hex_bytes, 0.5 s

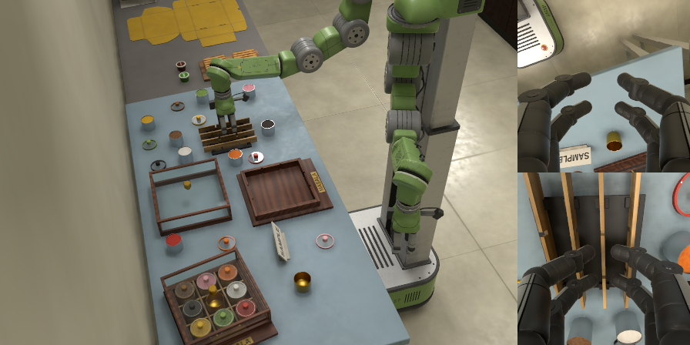R -204 1341 1603, 0 100 0, 25 0 -97, 16, tips 18 -16 146, 18 15 146, -18 15 146, -18 -15 146. L 301 1233 958, 0 100 0, -12 0 -99, 27, tips 18 22 147, 18 -21 147, -18 -21 147, -18 21 147. Base. Camera 1408, -5 70 71, 100 7 0

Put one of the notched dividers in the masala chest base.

7DA8059A4800800800EED8008407FF8007C97FF8007C97FF8008377FF800800800800800800C90800800800800800800800800800800800800800800800
